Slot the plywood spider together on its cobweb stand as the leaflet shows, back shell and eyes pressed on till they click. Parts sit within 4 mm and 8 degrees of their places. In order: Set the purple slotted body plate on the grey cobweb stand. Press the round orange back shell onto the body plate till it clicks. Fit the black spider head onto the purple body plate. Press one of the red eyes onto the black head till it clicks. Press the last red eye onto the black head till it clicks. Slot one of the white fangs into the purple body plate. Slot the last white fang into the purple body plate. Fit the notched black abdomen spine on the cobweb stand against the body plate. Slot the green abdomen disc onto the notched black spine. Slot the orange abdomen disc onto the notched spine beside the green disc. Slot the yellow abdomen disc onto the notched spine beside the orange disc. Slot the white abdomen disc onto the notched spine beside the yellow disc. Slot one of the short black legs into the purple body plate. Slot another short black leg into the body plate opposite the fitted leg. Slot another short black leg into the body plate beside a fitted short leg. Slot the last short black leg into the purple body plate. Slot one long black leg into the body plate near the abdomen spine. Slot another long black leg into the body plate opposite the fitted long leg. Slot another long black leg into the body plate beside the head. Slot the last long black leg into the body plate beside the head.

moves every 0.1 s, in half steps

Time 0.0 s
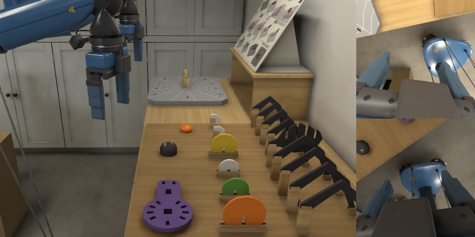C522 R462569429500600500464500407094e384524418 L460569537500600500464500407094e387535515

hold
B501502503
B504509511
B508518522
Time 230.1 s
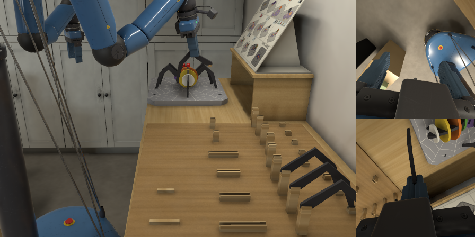C522 R513565553520597516516481597005e450549496 L384589638500600501554501416094e370553563

R447498616489420496500
R447498616490426498500
R447502616488432500500
R448512611485440505500
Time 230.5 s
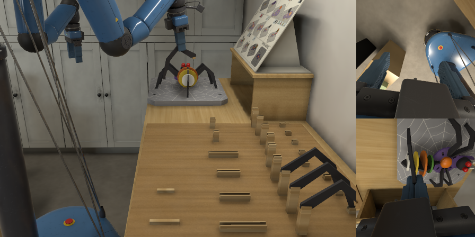C522 R502565578512598515463490592005e452544509 L384589638500600501554501416094e370553563

R453526601480450511500
R461542582478464512500
R470554564479478513500
R480564543488490508500
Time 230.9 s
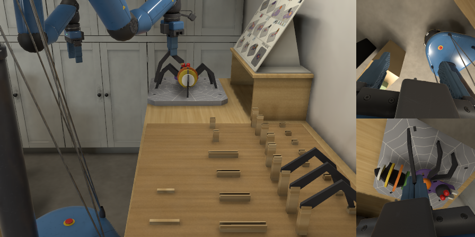C522 R494575595501600501442500582005e456536525 L384589639500600501554501416094e370553563

R487566526495496503500
R492554511
R497534504502500500500
R498518502
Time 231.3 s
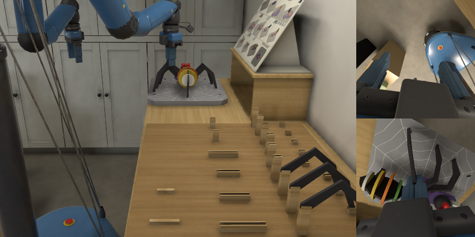C522 R493585597500600500442500581005e455535527 L384589638500600501554501416094e370553563

hold
R500500500
hold
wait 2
R500502498
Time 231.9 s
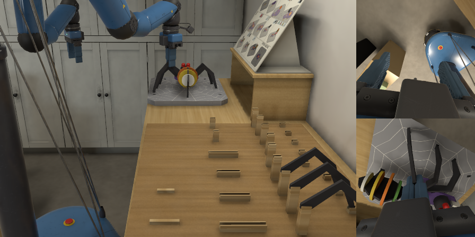C522 R493586597500600500442500581005e455535527 L384589638500600501554501416094e370553563

R500506498
R500510500
R500510500
R500508500
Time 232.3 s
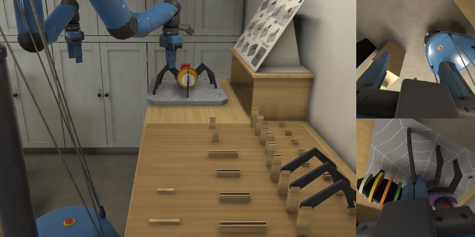C522 R493587597500600500442500581005e455535527 L384589638500600501554501416094e370553563

R500510500
R500512498
R500510498
R500508500
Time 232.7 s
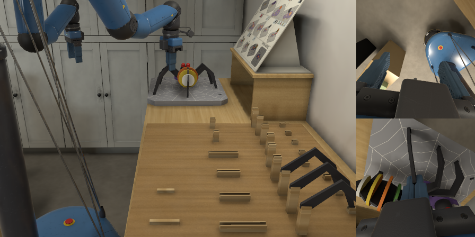C522 R493590597500600500442500581005e455535527 L384589638500600501554501416094e370553563

hold
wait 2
R502502500500500500517
R502500500
hold
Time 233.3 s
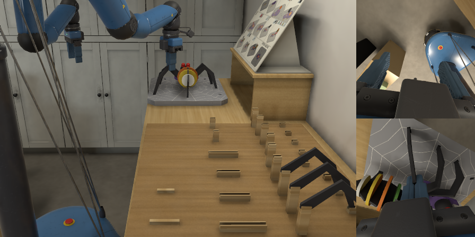C522 R493590597500600500442500581005e455535527 L384589638500600501554501416094e370553563

hold
hold
hold
R500498500
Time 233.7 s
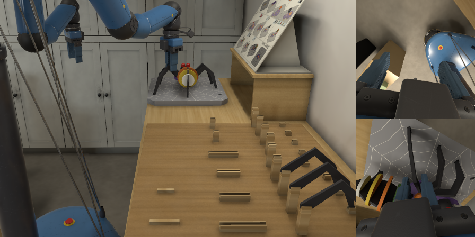C522 R493590597500600500442500581022e455535527 L384589638500600501554501416094e370553563

R500494500
R500480500
R500462498
R501438496
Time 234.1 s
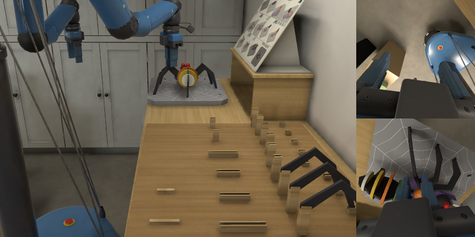C522 R493584597500600500442500581022e455535527 L384589639500600501554501416094e370553563

R502422490502500498500
R505420472509506494500
R508430453518512491500
R515450429522522490500
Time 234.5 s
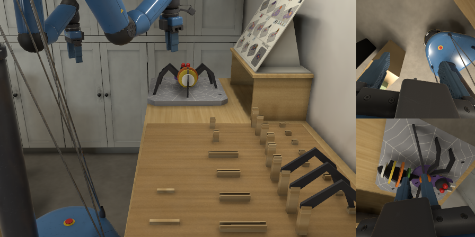C522 R494568592505600508445496584022e454538522 L384589639500600501554501416094e370553563

R520468410522532488500
R525482395520542491500
R527492385517552497500
R528498379514558500500
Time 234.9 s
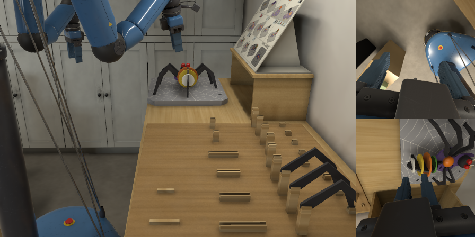C522 R500563566517596521478483596022e448548503 L384589638500600501554501416094e370553563

R528500379512562502500
R528498379511568504500
R528498377511572504500
R530498377511574504500
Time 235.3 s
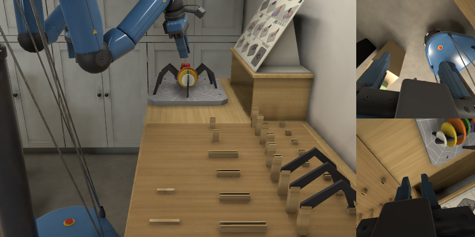C522 R507562539525595520529473592022e441552488 L384589638500600501554501416094e370553563

R532498378511578506500
R536498380513580506500
R540500381513580504500
R543500382511582504500
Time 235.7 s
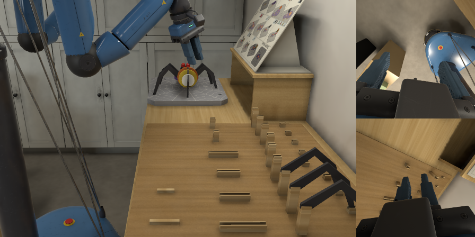C522 R515562513531594513576467556022e436553482 L384589638500600501554501416094e370553563

R547498384513584504500
R551496385513584504500
R553498386513584504500
R557498386514584502500
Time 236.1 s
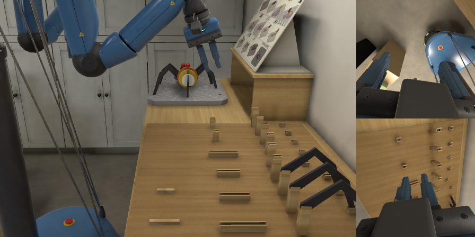C522 R524561491533594505594467504022e440552480 L384589638500600501554501416094e370553563

R560498389516582503500
R562498391516580503500
R564498392515578505500
R566498392515576507500
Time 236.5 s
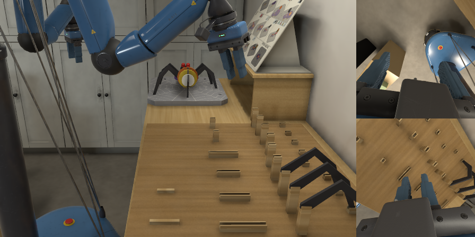C522 R540561464530595497575475439022e454549476 L384589638500600501554501416094e370553563

R566496392513574506500
R566496392513570508500
R564496392514566513500
R564498394513560519500
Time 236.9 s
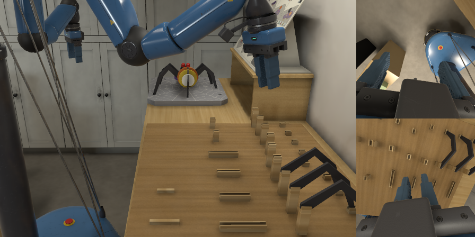C522 R554560441519598495537488408022e472541466 L384589638500600501554501416094e370553563

R563498397512554522500
R555498406510546522500
R549500417509538520500
R541504430506528513500
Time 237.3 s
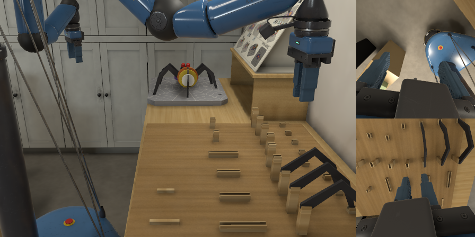C522 R566560421501600500506500400022e492523453 L384589638500600501554501416094e370553563

R530512446503518507500
R518514465500510500500
R509506483498504498500
hold
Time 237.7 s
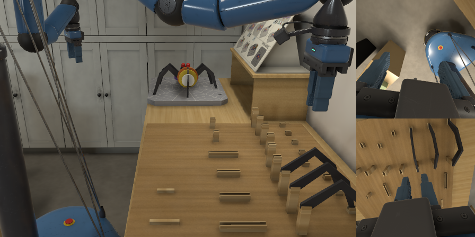C522 R569562415500600500500500400022e497514448 L384589638500600501554501416094e370553563

hold
hold
R500504500 L500504500
R500516500e502516500 L500516500e500518500
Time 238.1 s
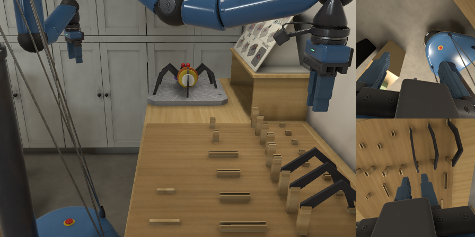C522 R569563415500600500500500400022e497514448 L384590638500600501554501416094e370553563

R500534500e502534500 L500532500e500536500
R500546500e500542500 L500544500e500542498
R502548500e500540500 L500548500e498540498
R500546500e500540500 L500546500e500540498
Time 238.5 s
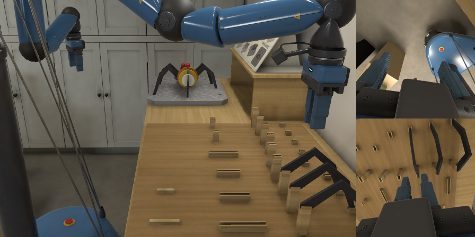C522 R570573415500600500500500400022e497522448 L384600638500600501554501416094e370561562

R500540500e500540500 L500542500e500540500
R498534500e500540500 L500536500e500540500
R498522500e502536500 L498522500e501538504
R500508500
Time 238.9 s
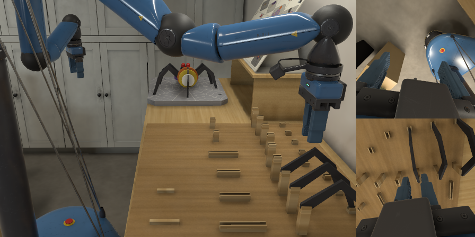C522 R569580415500600500500500400022e497531448 L384607638500600501554501416094e370570562

L500500500
hold
hold
hold
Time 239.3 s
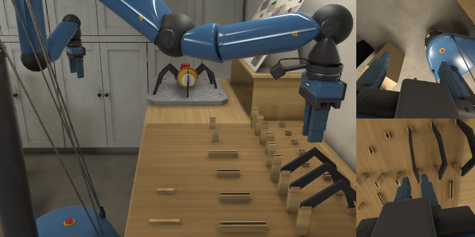C522 R569580415500600500500500400022e497531448 L384607638500600501554501416094e370570563

R498518500
R498534502
R498542500
R498542500
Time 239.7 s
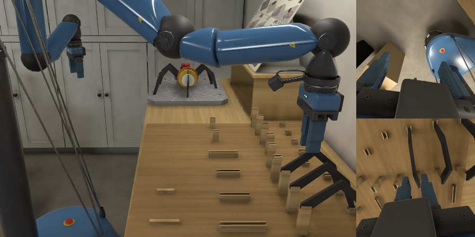C522 R569587415500600500500500400022e497532448 L384607638500600501554501416094e370570563

R498532500
R500520500
R500510500
hold
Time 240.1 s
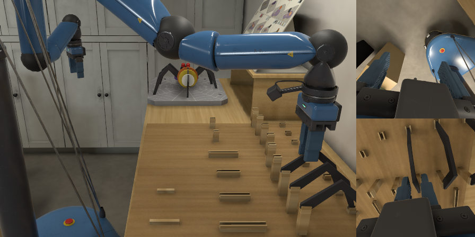C522 R569591415500600500500500400022e496532448 L384607638500600501554501416094e370570563

hold
R500500500500500500478
hold
hold
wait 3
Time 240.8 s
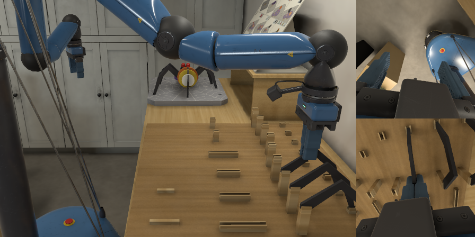C522 R569591415500600500500500400005e496532448 L384607638500600501554501416094e370570563

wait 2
R498498500
R498494500
R500480500
R500464502
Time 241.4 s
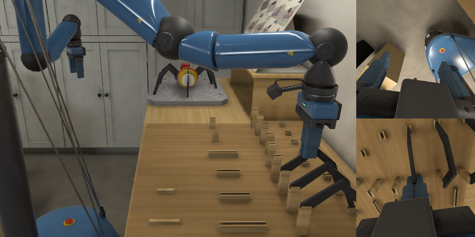C522 R569589415500600500500500400005e496533448 L384607638500600501554501416094e370570563

R497438508
R493422517
R486428534497502491500
R479442549493504482500
